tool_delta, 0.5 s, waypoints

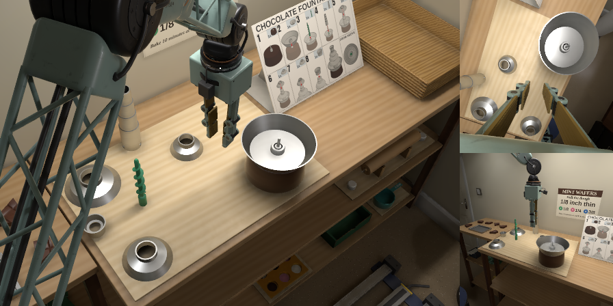R 11 961 873, 1 100 1, 79 0 -62, 38. Base. Camera 1187, 3 77 64, 100 -4 0

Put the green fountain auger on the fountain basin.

R327388477500498500500 B500500500
